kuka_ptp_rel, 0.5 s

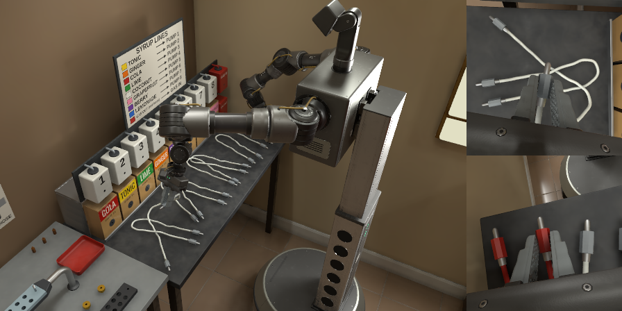R joints 72 18 -132 51 -72 33 118, 439 -347 33, -55 -5 -83, -8 100 0, 16. L joints 97 38 -136 102 -71 -18 57, 483 452 166, 6 45 -89, 99 -14 0, 17. Torso joints 858. Camera -325 1288 1295, 41 -67 -62, -85 -53 1

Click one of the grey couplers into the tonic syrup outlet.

R: PTP_REL {A1 -0.87, A2 -0.73, A3 -0.33, A4 -1.41, A5 0.42, A6 0.38, A7 -0.23}
R: GRIP(0.2)
L: PTP_REL {A1 -11.43, A2 10.34, A3 10.43, A4 -0.95, A5 19.21, A6 -20.96, A7 -55.62}
L: GRIP(0.0)
